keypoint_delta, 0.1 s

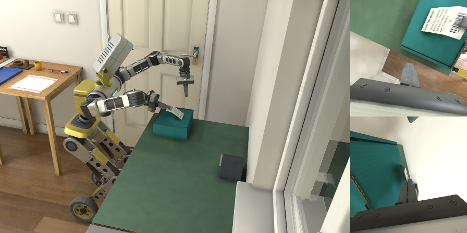R 4 985 1773, 95 21 -21, 21 -98 -4, 0. L 119 957 1907, 12 96 -24, -99 13 2, 0. Base. Camera 1124, 2 51 86, 100 -5 0

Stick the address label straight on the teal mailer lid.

R499501501 L500500500 B500500500
